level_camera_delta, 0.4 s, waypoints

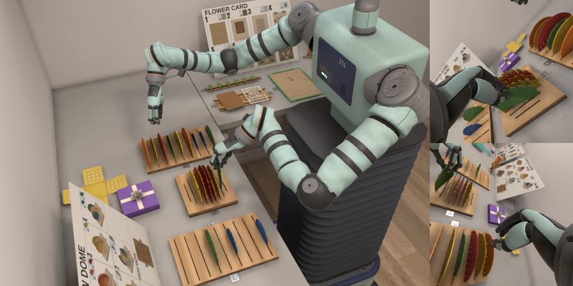R -214 799 1033, 0 100 1, -23 1 -97, 16, tips 12 25 105, 17 54 105, 4 54 105. L -16 871 882, -19 98 -5, 92 19 35, 0, tips 12 -34 104, 18 -43 106, 4 -48 104. Base. Camera 972, -2 66 75, 100 4 0

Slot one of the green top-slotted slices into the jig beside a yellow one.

R500500500500500500501t500500500i500500500m500499500 L500501501500498502500t502494498i499506498m500503499 B500500500
